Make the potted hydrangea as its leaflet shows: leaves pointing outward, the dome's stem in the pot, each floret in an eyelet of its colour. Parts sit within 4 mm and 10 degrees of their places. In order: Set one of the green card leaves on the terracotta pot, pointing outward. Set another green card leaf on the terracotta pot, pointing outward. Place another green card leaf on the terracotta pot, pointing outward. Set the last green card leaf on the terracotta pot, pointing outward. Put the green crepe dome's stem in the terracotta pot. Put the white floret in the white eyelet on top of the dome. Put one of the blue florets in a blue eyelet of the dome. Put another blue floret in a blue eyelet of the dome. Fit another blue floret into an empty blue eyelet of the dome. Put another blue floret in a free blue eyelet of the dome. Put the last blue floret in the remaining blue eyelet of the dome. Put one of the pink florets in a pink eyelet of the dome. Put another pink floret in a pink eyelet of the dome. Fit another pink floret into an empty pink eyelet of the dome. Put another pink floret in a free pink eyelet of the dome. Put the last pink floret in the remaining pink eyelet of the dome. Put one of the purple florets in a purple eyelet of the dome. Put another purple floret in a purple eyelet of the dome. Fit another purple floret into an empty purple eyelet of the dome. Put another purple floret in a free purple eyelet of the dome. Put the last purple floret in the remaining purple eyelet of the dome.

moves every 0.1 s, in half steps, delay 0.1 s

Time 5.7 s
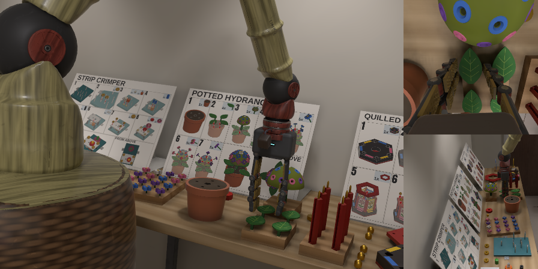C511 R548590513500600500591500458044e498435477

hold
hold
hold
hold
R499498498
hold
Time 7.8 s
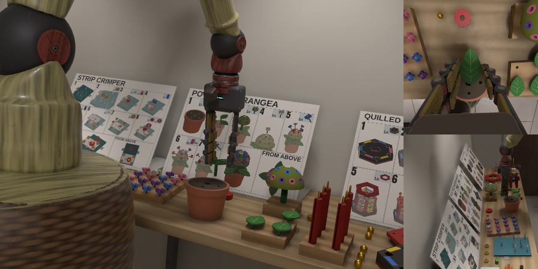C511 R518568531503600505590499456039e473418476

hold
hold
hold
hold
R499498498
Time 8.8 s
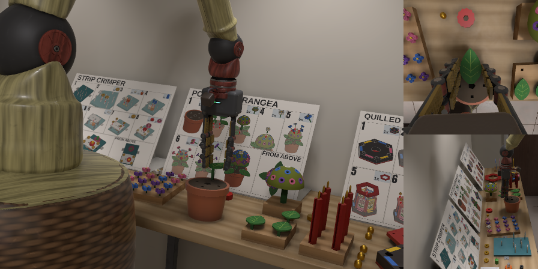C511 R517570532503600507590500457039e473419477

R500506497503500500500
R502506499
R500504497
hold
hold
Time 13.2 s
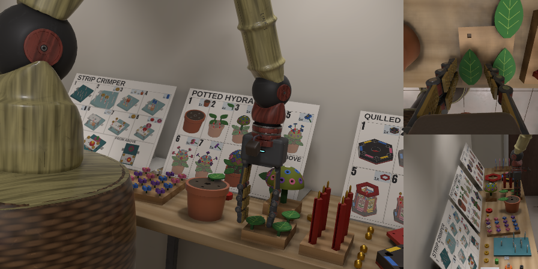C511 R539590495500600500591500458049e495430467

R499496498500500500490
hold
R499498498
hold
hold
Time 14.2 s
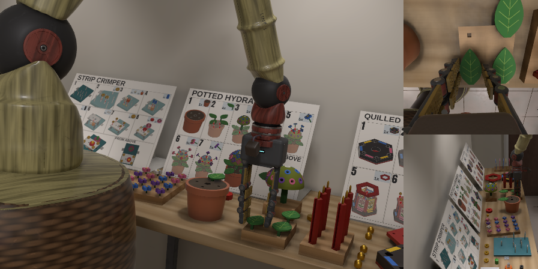C511 R539590494500600500591500458039e495430467

hold
hold
R500484500
R500470500500498500500
R500458503500494500500
R494456505500486500500
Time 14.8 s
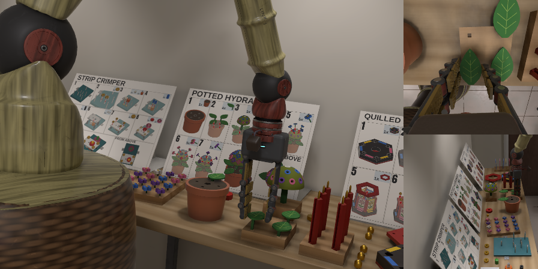C511 R539586495500600500591500459039e493428467

R480452517503468500500
R464450529503452500500
R452448543503440500500
R444452549503436500500
R438458550502434503500
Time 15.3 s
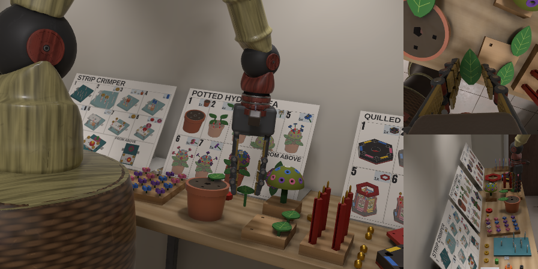C511 R531574502500600502600500498039e483420465

R435464550502432503500
R433470551504432502500
R433474551504434502500
R434478548504434502500
R435486547505434504500
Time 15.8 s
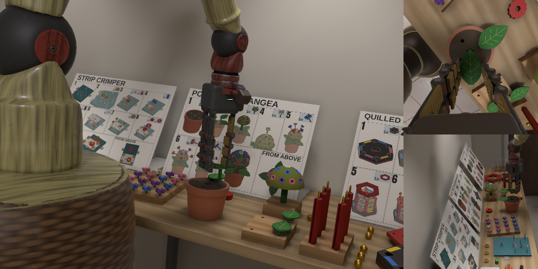C511 R513565517498600502582500557039e470414468

R442498543504436505500
R449510535502444503500
R468520521504460502500
R485522506503478500500
R496514498501490502500
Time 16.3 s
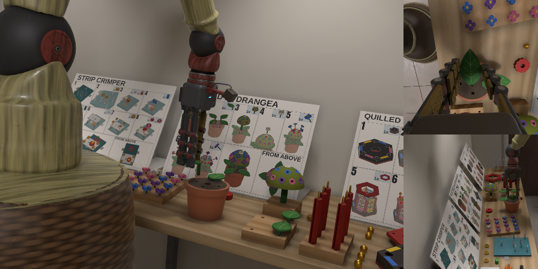C511 R500568526495600503546500589039e465415473

hold
hold
hold
R500502497
R500506497501500502500
R500506497
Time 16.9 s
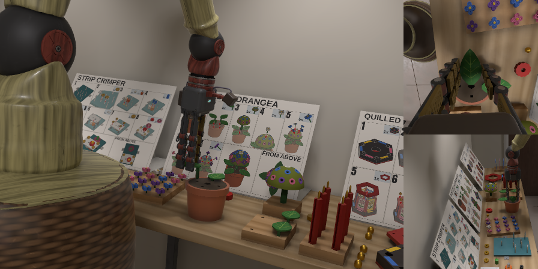C511 R500570526495600503543500590039e466416474

R500506497
R499506496
R499504496
R499502496
hold
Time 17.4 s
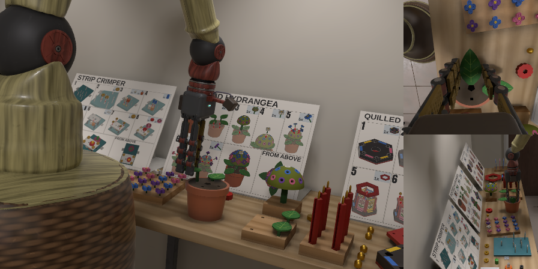C511 R500572526494600503543500590039e468418475

hold
R499496498
hold
R500504497
R500514497
R500518497
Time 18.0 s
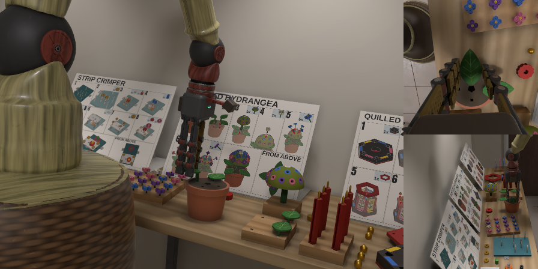C511 R500573526494600503543500590039e468418476

R500516497500500500510
hold
hold
hold
hold
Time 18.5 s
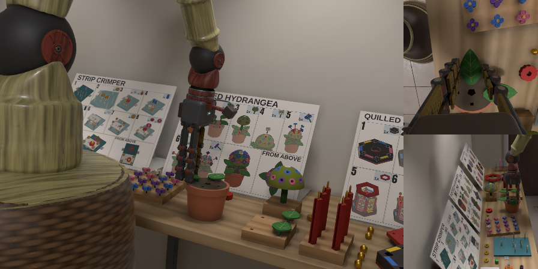C511 R500576526494600503543500590039e470420478

R499498498
hold
hold
R500496497
hold
hold
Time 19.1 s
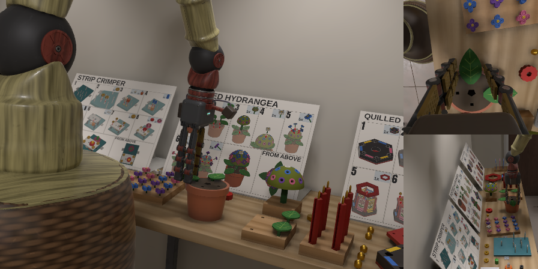C511 R500577526494600503543500590049e470420478

R502482496500504500500
R511470495500510500500
R537470486500528500500
R567482476497546500500
R586492472497560500500
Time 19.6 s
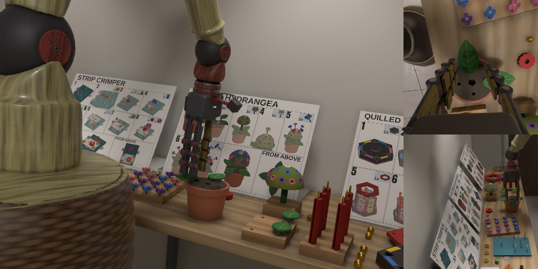C511 R505572524494600503556500583049e470418475

R595498470497566500500
R595502467496568498500
R594506466496566498500
R592508467495566496500
R595510467495568496500
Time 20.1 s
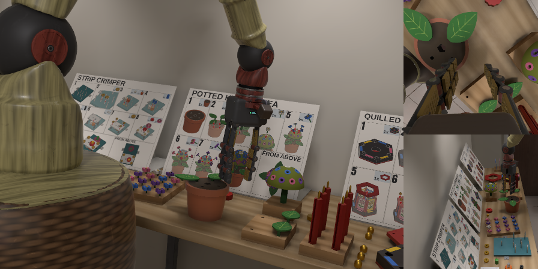C511 R531573516496600503593502535049e482421472

R595514470498568497500
R592518470498566497500
R585524470496562498500
R573528474496556498500
R551528482498542497500
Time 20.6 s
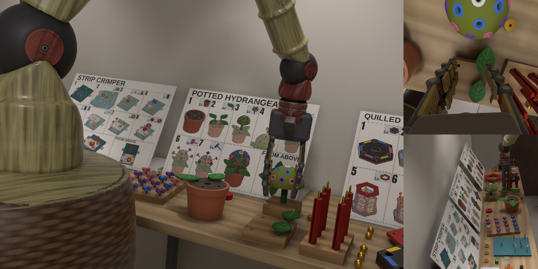C511 R558579508498600501596502470049e499432470

R527524490498528497500
R506512495498514497500
hold
R498496501
hold
